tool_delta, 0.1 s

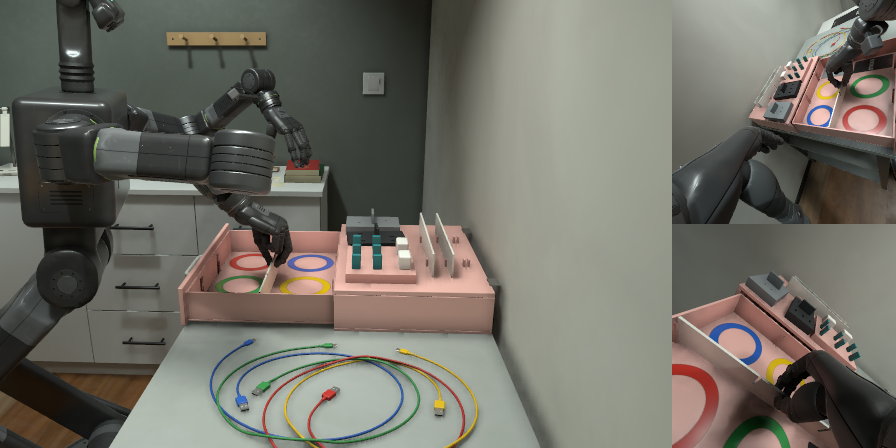R -136 462 1173, 7 100 0, 100 -7 0, 0, tips 15 40 125, 24 55 125, 7 54 125, -10 43 56, -21 39 53. L -139 309 1504, 0 100 0, -74 0 68, 96, tips 15 12 123, 21 -106 124, 4 -106 125, -13 -107 122, -28 -104 102. Base. Camera 1324, 0 31 95, 100 0 0

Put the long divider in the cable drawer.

R501500507t501515494i498495498m499492497r500499499l501500500 L500500500 B500500500
